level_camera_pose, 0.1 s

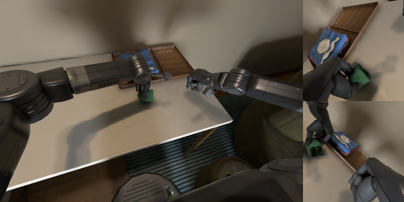R 204 448 429, -14 96 23, -51 -27 81, 0, tips 21 44 81, 18 48 125, 6 44 74, -10 40 66, -22 39 60. L -5 494 410, -3 98 -19, -13 -19 -97, 10, tips 16 -36 123, 21 -61 125, 4 -62 125, -13 -58 121, -27 -59 109. Base. Head -17 49. Camera 1326, 4 80 60, 100 -5 0
R551612357486596523449473581000t500500500i500500500m500500500r500500500l500500500 L499624353497598481487481403010t500500500i500500500m500500500r500500500l500500500 B500500500 E500500

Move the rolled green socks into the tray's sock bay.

R551612357486596523449473582000t500501501i500501500l500501500 L499624354496596471487470405000t500491497i499506498m500502499l500499500
